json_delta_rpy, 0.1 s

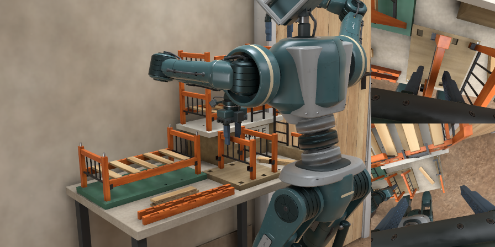R 389 -288 1281, -1 0 -100, 0 -100 0, 110. L 336 21 924, 0 0 -100, 1 -100 0, 40. Base. Camera -958 1200 1406, 78 -58 -23, -60 -80 -4

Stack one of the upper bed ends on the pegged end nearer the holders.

{"left": {"position": {"x": -0.1, "y": 0.0, "z": -3.2}, "rotation": {"roll": -0.2, "pitch": 0.2, "yaw": 0.0}}}
